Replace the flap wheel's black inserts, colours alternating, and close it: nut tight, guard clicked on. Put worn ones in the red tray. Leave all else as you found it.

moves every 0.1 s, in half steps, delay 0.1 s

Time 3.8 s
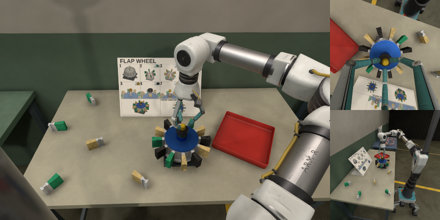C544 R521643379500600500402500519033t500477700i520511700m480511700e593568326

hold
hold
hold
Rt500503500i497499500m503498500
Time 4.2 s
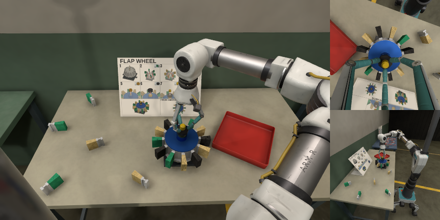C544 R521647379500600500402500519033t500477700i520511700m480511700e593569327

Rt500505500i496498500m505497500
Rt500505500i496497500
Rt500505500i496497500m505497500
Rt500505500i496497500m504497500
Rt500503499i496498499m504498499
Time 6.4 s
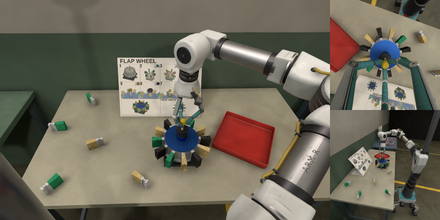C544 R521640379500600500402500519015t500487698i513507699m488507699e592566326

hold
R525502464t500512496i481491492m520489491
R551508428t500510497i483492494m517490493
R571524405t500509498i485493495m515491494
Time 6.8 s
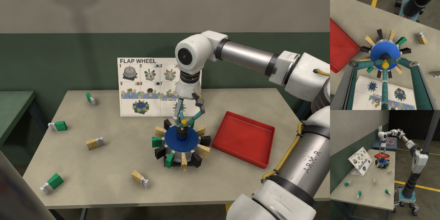C544 R523640376500600500402500519015t500487698i513507699m488507699e594567325

R571540401t500508498i486494495m514492494
R567554409t500509497m516492494
R563560412t500510497e568560419
R561568414t500507498i488495496m513494495
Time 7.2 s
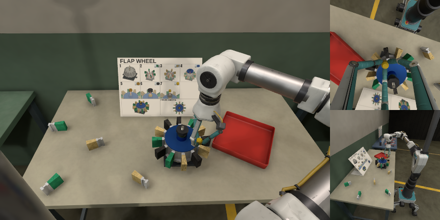C544 R537648359499600501402499519016t500486698i512507699m487507699e609575311

R556572418t500505499i490496497m511495496
R554582424i491496497
R547590431
R536590449t500505498i492497497m510496496
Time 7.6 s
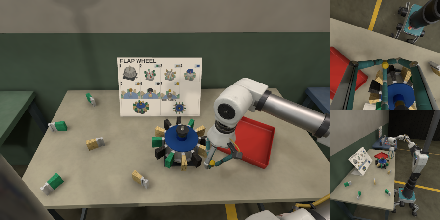C544 R547662345499600500402499519017t500486699i513508699m487507699e619588296

R521588465
R509582483t500504499m509496497e512546479
R503576492t500505499i491496497m510495497
R498564496t500506499i489494496m513494496
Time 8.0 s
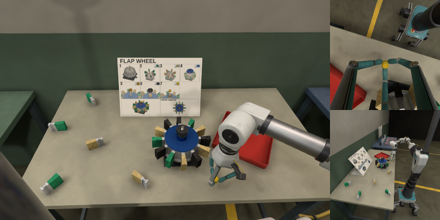C544 R552677339500600500402500519017t500486698i513508699m487507699e623599288

R498550498t500507498i489495496
R498530498t500506498m512494496
Rt500505498i490496496m510495496
Rt500504499i491497497m509496497
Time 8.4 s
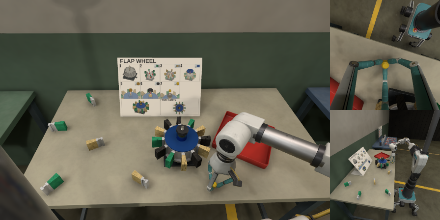C544 R552687339500600500402500519017t500486699i513508699m487507699e623602288

Rm509495497
Ri491496497m511495496
Ri493497498m508496497
Rt500501499i498499499m503499499
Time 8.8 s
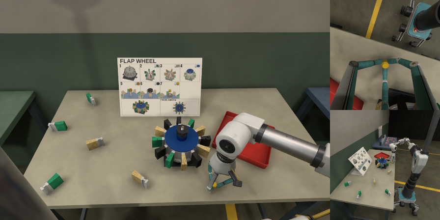C544 R552687339500600500402500519017t500485699i513507699m487507699e623602288

Rt500499500i500501500m499500500
Ri501501500m499501500
Rt500498500i501501500m498501500
Rt500497500i502501500m498502500
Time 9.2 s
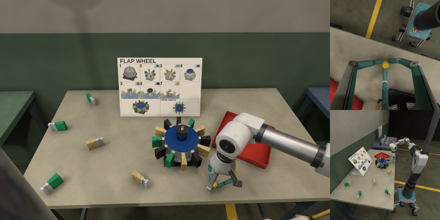C544 R552687339500600500402500519020t500484699i515508699m486508699e623602288

Rt500494500i505503500m494504500
Rt500489500i510506500m488507500
Rt500485500i514508500m482510500
Rt500488500m483510500
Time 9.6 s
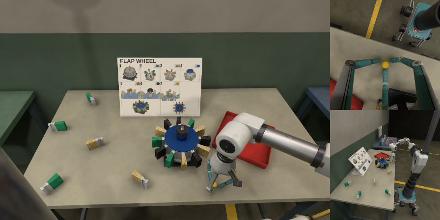C544 R552687339500600500402500519038t500475699i522512699m478513699e623602288

Rm487507500
Rm492504500
Rm502499501
Rm506497501
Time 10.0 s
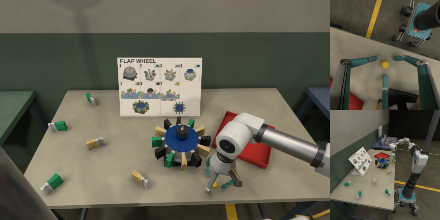C544 R552687339500600500402500519062t500466699i530517699m463521699e623602288

R496492498m504498501
R498466498m504498500
R498436498t500504500i495497500m505497499
R498414500t500511498i487492497m513492497
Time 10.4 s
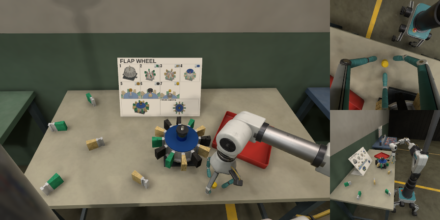C544 R552684339500600500402500519059t500466699i530517699m467519700e623602288

R496408498t500501500i499499500m502499500
R496406500t500495501i505503501
R494406502
R483408517500498498500
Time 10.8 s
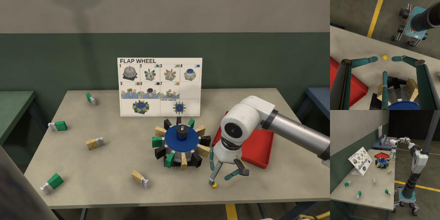C544 R552668339500600500402500519053t500467699i528516699m471517699e623600287

R469412536m499501500
R449420560500496500500
R438428578500494500500e456426583
R430434585500494500500
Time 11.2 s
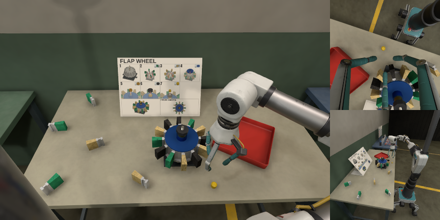C544 R546653347500600500402500518056t500465700i530517699m470518699e620591296

R427436589500494500500
R425448591500494500500
R425460593502494500500
R425482593502494500500e430466577
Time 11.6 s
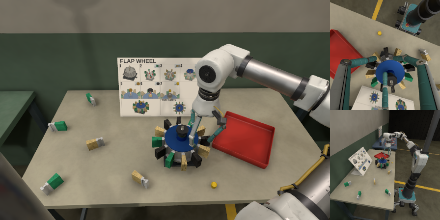C544 R535643361500600499401500514056t500465700i530517699m470518699e608578313

R429502587502494500500e433476569
R447526562
R469542536
R489550511
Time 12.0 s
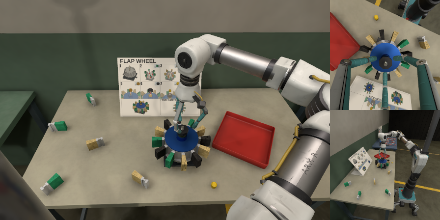C544 R522643377501600499401501511056t500465700i530517699m470518699e595572327

R498548500
R498532498
hold
hold
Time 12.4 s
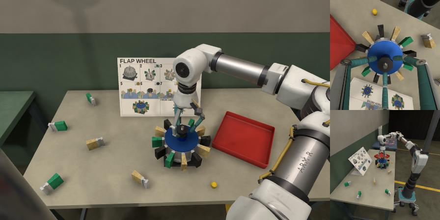C544 R521652379501600500401501511056t500465700i530517699m470518699e594576329

hold
Rt500503500i498499500m502498500
Rt500505500i496498500m504497500
Rt500505500i496498500
Rt500505500i496498500m504498500
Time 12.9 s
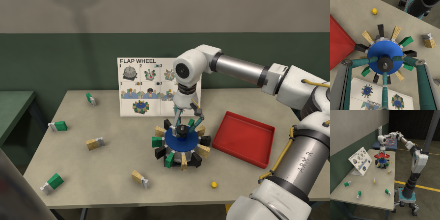C544 R521652379500600500401500511050t500469700i527516699m473516699e594576329

Rt500501500i499500500m501500500
Rt500511497i486492496m514492496
Rt500522493i473484491m526485491
Rt500526491i468481487m531482488
R498498498500492500500t500523493i471484489m528484490
R496498498500452502500t500520494i473485490m526485490
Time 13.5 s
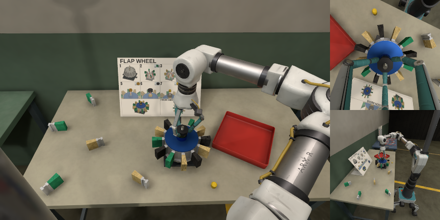C544 R521652379500600500401500511041t500474698i524513699m476514699e594576329

R496496498500408502500t500519494i475486491m525486491
R496496498502378500500t500518495i476486492m524487492e508518501
R496496498502368500500i477487492
R496496498500364500500i476487492
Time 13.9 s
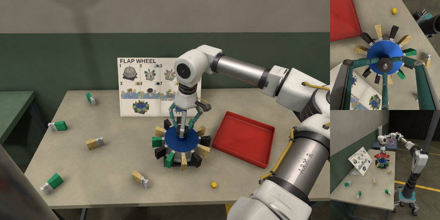C544 R521652379500600500410500457041t500473698i524513699m476513699e595578329

R496496498500364500500e504516502
R496496498500364500500
R496496496500364500500
R496498496500364500500e504516502
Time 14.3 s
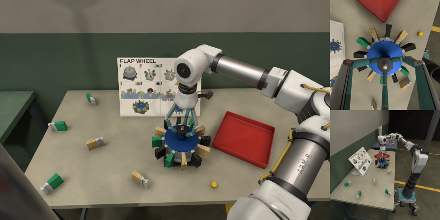C544 R521652379500600500473500404042t500473698i524514699m476514699e595581330

R496498496500364500500
R496496496502364500500
R496496496500362500500e506516500
R498496496500362500500
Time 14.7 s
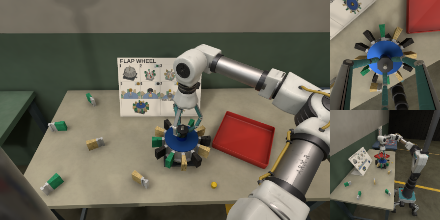C544 R521652379500600500554500416042t500474698i524514699m476514699e595583331

R498498496500364500500
R498498496500366500500e506512498
R498496496500366500500
R498496496500364500500
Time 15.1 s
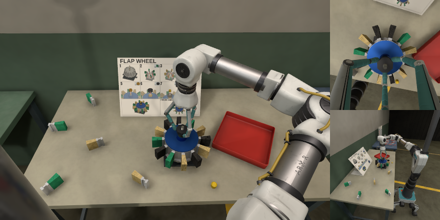C544 R521652379500600500599500485042t500473698i524514699m476514699e595585332

R500498496500364500500
R500498496500364500500e506514498
R500496496500364500500
R500496498500364500500
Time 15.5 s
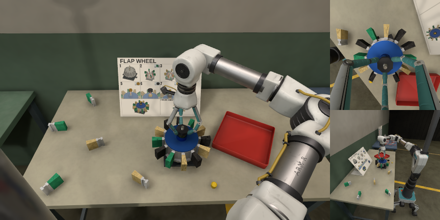C544 R521652379500600500577500564042t500474698i524514699m476514699e596587332

R500498498500366500500e506510498
R500498498500366500500
R500498498500366500500
R500498500500364500500
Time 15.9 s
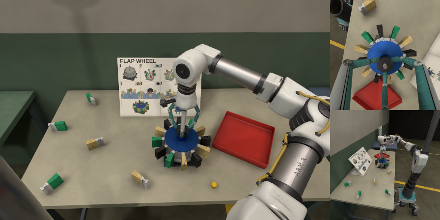C544 R521652379500600500503500600042t500474698i524514699m476514699e596589332

R500496500500372500500t500517496e502508500
R498498500500412500500
R498498500500456500500
hold
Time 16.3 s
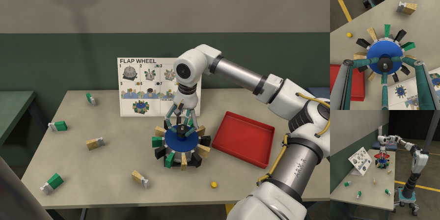C544 R521652379500600500439500579042t500473699i524514699m476513699e596591333

Ri477488492m524488492
hold
Rt500513497i483491495m518491495
R498498498500504500500t500504499i494497499m506497499
R498498498500514500500t500499500i501500500m499500500
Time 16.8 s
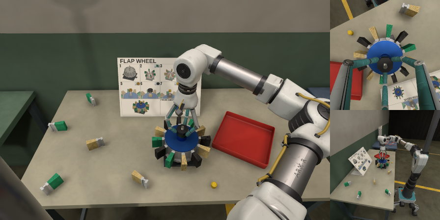C544 R521652379500600500437500577042t500473699i524514699m476514699e596591333

R498498498500554498500t500499500i501501500m499500500
R498498498500598498500t500498500i501501500m498500500
R496498498500628498500t500498500i500502500m498500500e502490496
R496498498500638500500t500497500i501502500m497501500
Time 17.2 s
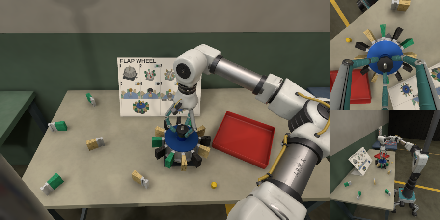C544 R521652379500600500453500588046t500472699i527514699m475515699e596590333

R496496498500640500500
R498498498500642500500e502492494
R498498498500642500500t500499500i501500500
R498496498502642500500t500498500i501500500
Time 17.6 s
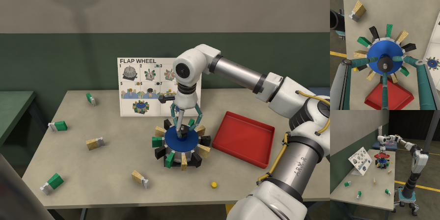C544 R521652379500600499546500589052t500468699i528516699m472516699e596588333

R498498498500640500500m499501500e505490492
R498498498500640498500t500499501i501501500
R498496498500640498500t500499501
R496496498500640500500
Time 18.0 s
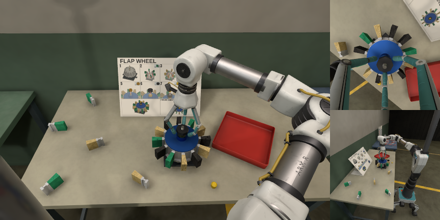C544 R521652379500600499598500521054t500467699i529516699m471517699e596586332

R498498498500640500500e505490492
R498498498500642500500
R498496498500642498500
R496496498500640498500
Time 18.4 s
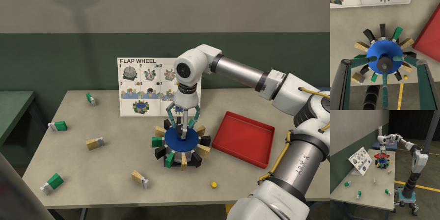C544 R521652379500600499585500447055t500466700i529517699m471517699e596584331

R498498498500640498500e502490494
R498498498500640500500
R498498496500640500500e503482490
R498498498500640500500
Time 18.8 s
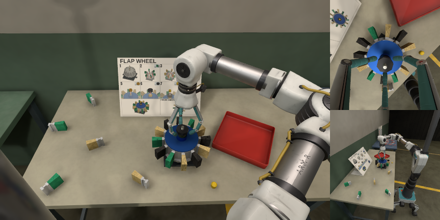C544 R521652379500600500502500400055t500466700i529517699m471517699e595582331

R498496498500642498500
R498498498500642498500
R498498498500640500500e501484492
R498498498500640500500
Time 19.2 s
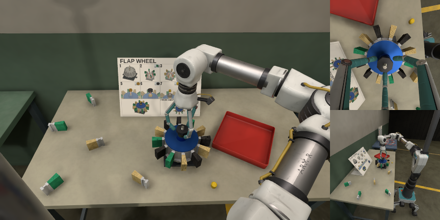C544 R521651379500600500424500435055t500466700i529517699m471517699e595579330

R498496498500640500500
R496498498500634500500
R496498498500592500500
R498498498500546500500
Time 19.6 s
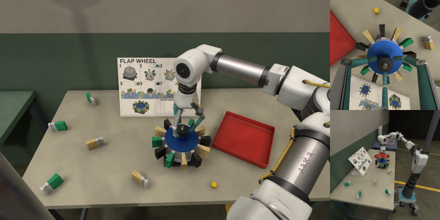C544 R521652379500600500400500506055t500466700i529517699m471517699e595576329

hold
hold
hold
Rt500503500i498499500m502499500
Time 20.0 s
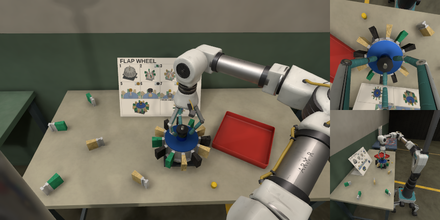C544 R521652379500600500407500536055t500466700i529517699m471517699e595575329

Rt500505500i496498500m504498500
Rt500505500
Rt500505500i496498500m504498500
Rt500501500i499499500m500499500
Rt500510497i488492497m512493497
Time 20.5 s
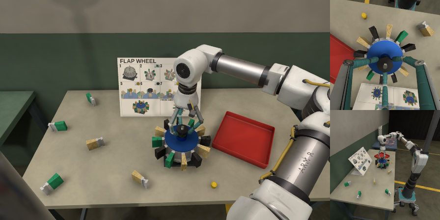C544 R521652379500600500406500535046t500471700i526515699m474515699e595575329

Rt500519494i476486492m524486492
Rt500523493i471483490m528484490
R498496498500492500500t500520494i474485491m525485491
R496496498500450500500t500518495i477485492m523486492
R498496498500404500500t500517495i479486492m521487493e504510500
R498496498500372500500t500516495i481486493m520488493
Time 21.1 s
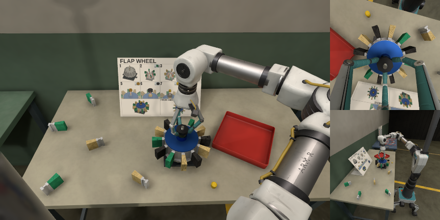C544 R521652379500600500404500526042t500474699i523515699m476514699e595576329

R498496498502362500500t500515496m520489494
R498496498502360500500i482486494
R498496498502358500500e504516502
R496496498500358498500
